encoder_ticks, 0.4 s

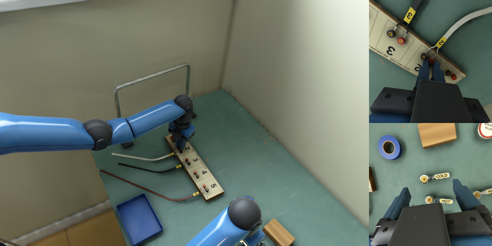R joints 8 23 102 0 -108 -2, 597 -288 94, 29 -4 -96, -10 -100 1, 94. L joints -6 52 41 0 -94 -157, 703 148 37, 0 0 -100, -28 96 0, 11. Torso joints 609. Camera 210 -399 888, 49 52 -70, 76 -64 5
2140,2309,3214,2050,817,2021,94,1977,2639,2519,2047,983,258,11,609

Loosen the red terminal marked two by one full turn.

2140,2308,3214,2050,817,2020,94,1981,2621,2553,2047,972,516,0,609
